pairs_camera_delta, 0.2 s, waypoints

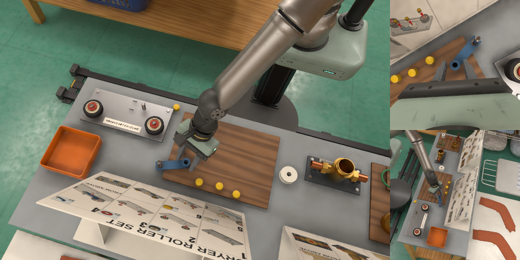R -25 90 856, -31 68 67, -76 -60 26, 40. Camera 843, 3 -43 -90

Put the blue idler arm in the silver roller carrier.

position x=+0 y=+0 z=+0
